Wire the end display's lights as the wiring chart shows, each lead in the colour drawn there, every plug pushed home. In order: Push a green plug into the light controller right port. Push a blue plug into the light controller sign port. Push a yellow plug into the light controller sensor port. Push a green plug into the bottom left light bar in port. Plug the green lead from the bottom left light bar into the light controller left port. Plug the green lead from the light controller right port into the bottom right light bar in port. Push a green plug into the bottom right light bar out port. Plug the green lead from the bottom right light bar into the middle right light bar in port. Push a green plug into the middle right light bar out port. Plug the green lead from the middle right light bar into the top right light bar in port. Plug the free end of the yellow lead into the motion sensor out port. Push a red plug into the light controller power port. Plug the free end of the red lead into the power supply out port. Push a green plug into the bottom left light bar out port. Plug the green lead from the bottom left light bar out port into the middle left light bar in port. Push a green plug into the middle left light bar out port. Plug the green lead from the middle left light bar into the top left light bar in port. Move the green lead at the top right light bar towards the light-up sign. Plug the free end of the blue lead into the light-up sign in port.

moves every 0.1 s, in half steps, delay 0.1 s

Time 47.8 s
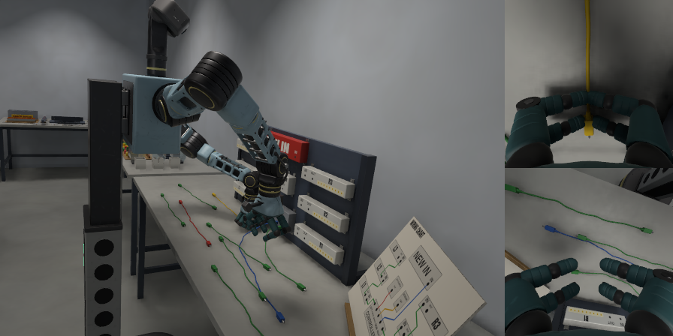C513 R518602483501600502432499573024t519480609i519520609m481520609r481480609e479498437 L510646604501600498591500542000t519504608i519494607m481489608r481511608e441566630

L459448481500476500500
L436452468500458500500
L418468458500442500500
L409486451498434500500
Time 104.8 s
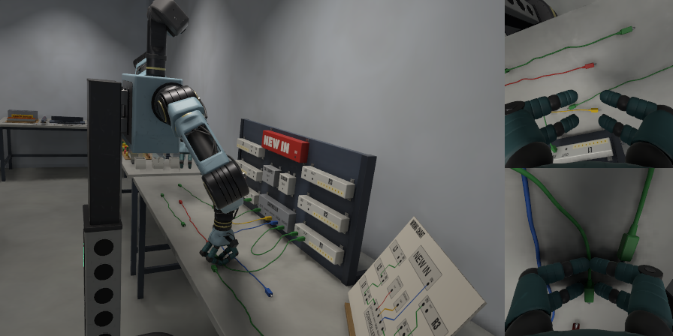C513 R486647526499600502418501443000t519494610i519508610m481515609r481486609e489558457 L430602665503600500485501599024t519520609i519480609m481480609r481520609e382487663

Rt500514485i500479477m500478479r500522479
Rt500515485i500478476m500478478r500522478
R500492498t500514487i500479478m500479479r500521479
R500480498m500479480
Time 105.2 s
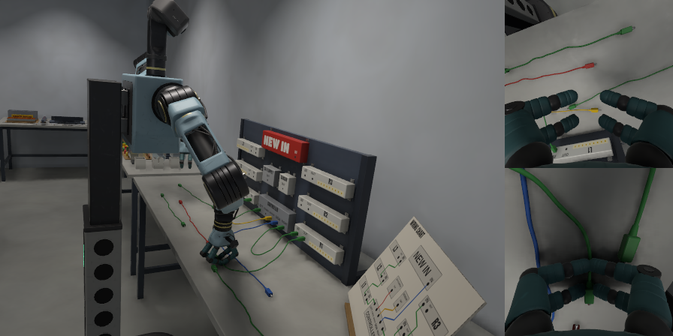C513 R486647526499600502418500443000t519496607i519506608m481511607r481489608e489558457 L430602665503600500485501599024t519520609i519480609m481480609r481520609e382487663

R504456501500508500500
R510432503500520500500
R523414507500534502500
R538412511500550502500
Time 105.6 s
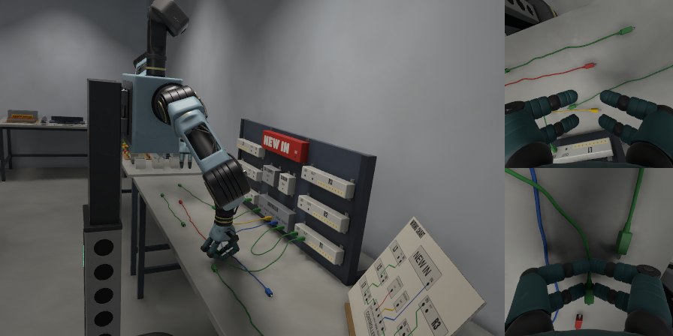C513 R487639527499600502414501449000t519496607i519506608m481511607r481489608e490554454 L430602665503600500485501599024t519520609i519480609m481480609r481520609e382487663

R551420518502560500500
R559434521502566500500
R563446524502570500500
R564454526500570502500
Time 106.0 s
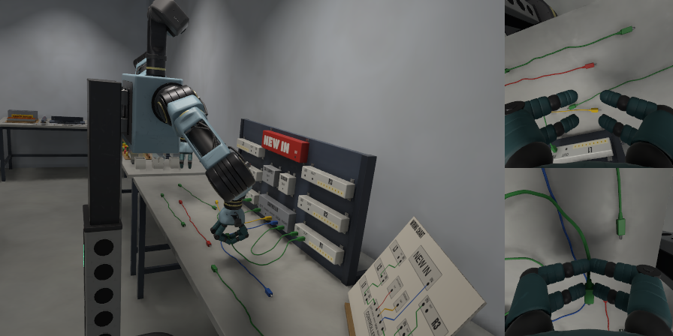C513 R496626530500600503402501481000t519496607i519506608m481511607r481489608e493551454 L430602665503600500485501599024t519520609i519480609m481480609r481520609e382487663

R564458526500570500500
R564458526500570500500
R560458527502570500500
R560458529502570500500
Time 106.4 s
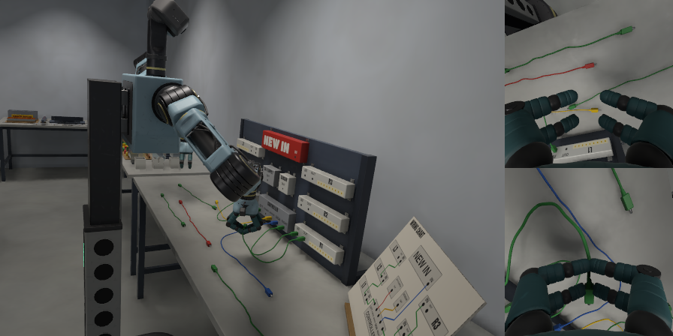C513 R507619534501600503402500522000t519496607i519506608m481511607r481489608e495553458 L430602665503600500485501599024t519520609i519480609m481480609r481520609e382487663

R560456531502570498500e522506534
R562454531502570498500
R566450532502570498500
R569450536502568500500
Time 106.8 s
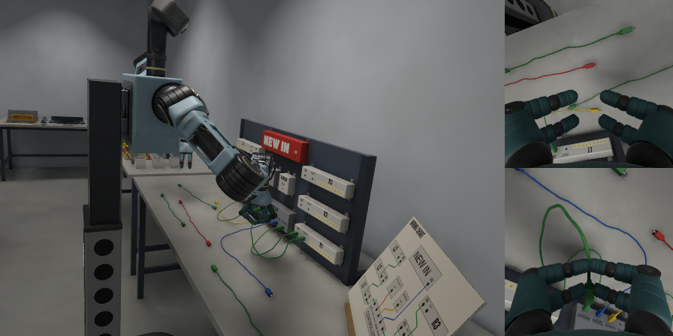C513 R517612539503600504419500559000t519496607i519506608m481511607r481489608e499554464 L430602665503600500485501599024t519520609i519480609m481480609r481520609e382487662

R575452539500566500500
R580458543500562498500
R578468541500550498500
R567482534502534498500
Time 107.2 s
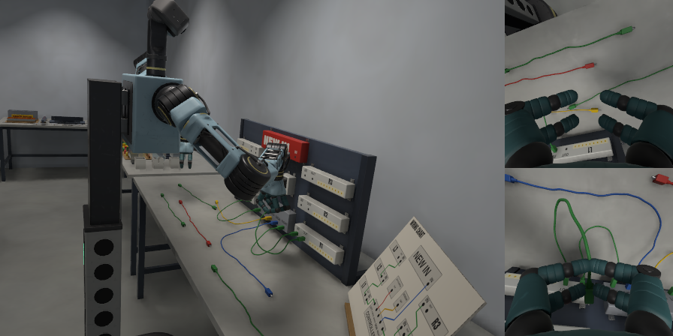C513 R530604546504600502447500585000t519496607i519506608m481511607r481489608e503555474 L430602665503600500485501599024t519520609i519480609m481480609r481520609e382487662

R547492522
hold
R508498503
R500500498500500498500
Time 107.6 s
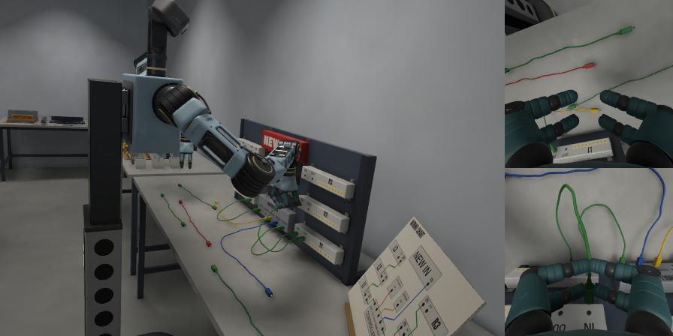C513 R538603550504600502457500590000t519496607i519506608m481511607r481489608e505555479 L430602665503600500485501599024t519520609i519480609m481480609r481520609e382486662

hold
hold
hold
hold
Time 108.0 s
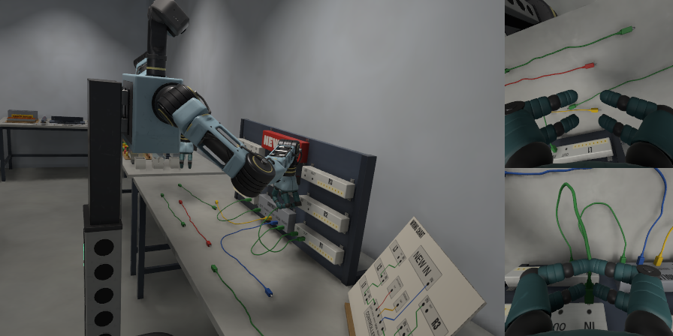C513 R538603550505600502457500590000t519496607i519506608m481511607r481489608e505555479 L430602665503600500485501599024t519520609i519480609m481480609r481520609e382486662

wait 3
R506498499500498502500
R514496502500496504500
R519496504
R517498506
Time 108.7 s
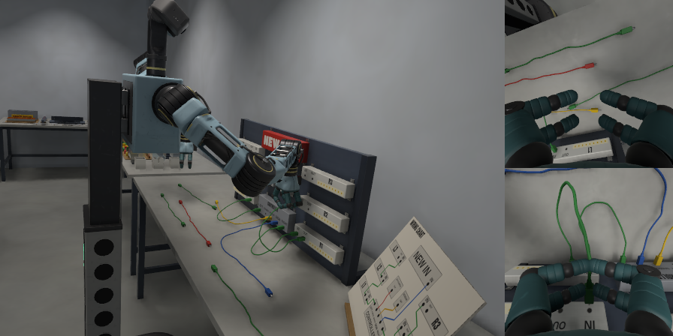C513 R540603551503600502455499589000t519496607i519506608m481511607r481489608e506555480 L430602665503600500485501599024t519520609i519480609m481480609r481520609e382486662

R515498506
R513498504
R513498504
R513500504
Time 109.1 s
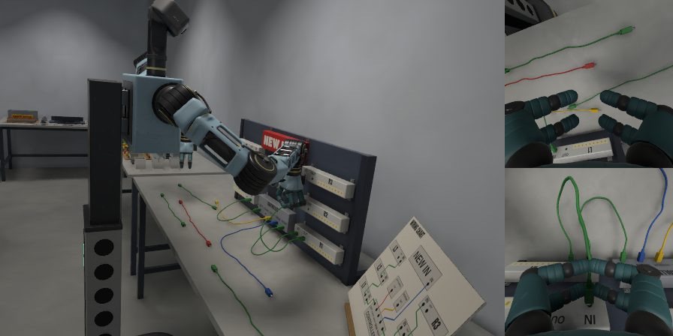C513 R542603552503600502455499589000t519496607i519506608m481511607r481489608e507555482 L430602665503600500485501599024t519520609i519480609m481480609r481520609e382486662

R515500504500500498500
R517500506
R519500506
R519500508
